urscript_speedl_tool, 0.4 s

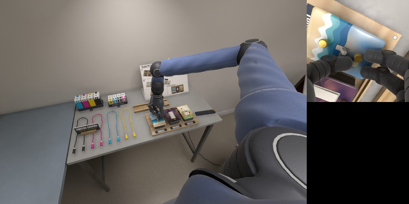R 24 713 623, 0 100 0, -63 0 78, 15, tips 0 -20 159, 15 19 160, -15 15 159. Base. Head -32 43. Camera 1635, 0 69 73, 100 0 0

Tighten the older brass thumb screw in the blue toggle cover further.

speedl(in_tool([0.000, -0.001, -0.062, -0.01, -0.01, -0.09]), a=5)
rq_move(231)
set_thumb([0.000, 0.003, 0.000])
set_index([0.000, 0.000, 0.000])
set_middle([0.000, 0.003, 0.002])
set_base([0.000, 0.000, 0.000])
set_head([0.00, 0.00])
